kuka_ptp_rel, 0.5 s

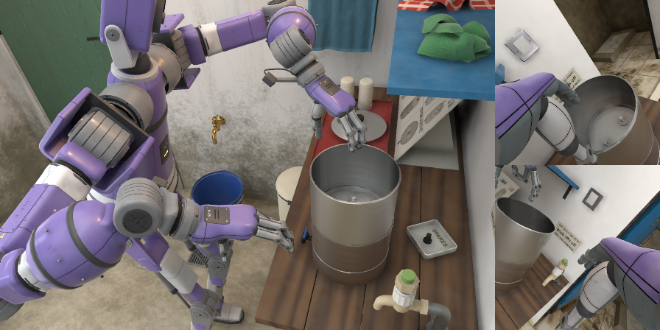R joints 147 108 -113 136 -98 57 -167, 379 -321 349, 29 10 -95, 90 30 31, 96, tips 15 -12 123, 21 106 124, 4 106 125, -13 107 122. L joints 110 33 -81 112 63 -70 53, 491 -16 356, 12 -7 -99, -85 51 -14, 81, tips 15 1 124, 23 -92 125, 6 -97 125, -10 -40 66. Torso joints 504. Base. Camera 538 -721 921, -26 70 -66, 96 25 -12

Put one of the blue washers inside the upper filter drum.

R: PTP_REL {A1 0.11, A2 0.04, A3 0.17, A4 -0.04, A5 0.18, A6 0.10, A7 -0.11}
L: PTP_REL {A1 -4.88, A2 15.65, A3 -1.01, A4 2.45, A5 -0.02, A6 8.56, A7 -8.78}
L: GRIP(49.7)
L: SET_thumb({thumb_x 0.0, thumb_y -11.8, thumb_z 0.2})
L: SET_index({index_x -0.1, index_y 11.5, index_z 0.1})
L: SET_middle({middle_x 0.0, middle_y 14.4, middle_z 0.0})
